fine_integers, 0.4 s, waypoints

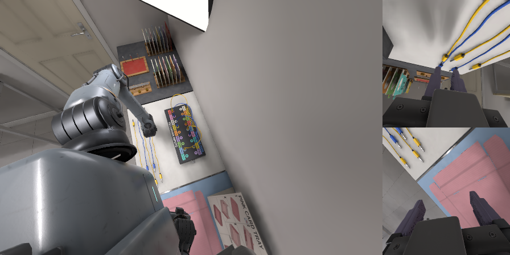R 39 -54 228, -22 17 -96, 78 -57 -28, 94. L 62 557 84, -5 68 -73, -100 -7 0, 24. Head 64 68. Camera 185 51 994, 16 34 -93, 90 -44 0
3911,-5439,22778,-25692,-13061,1800,9400,6233,55657,8412,-18577,17298,7283,2352,11165,11869

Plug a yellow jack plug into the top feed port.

3901,-5430,22768,-25685,-13059,1795,9400,5497,56702,6316,-16069,17314,7818,2352,11159,11868
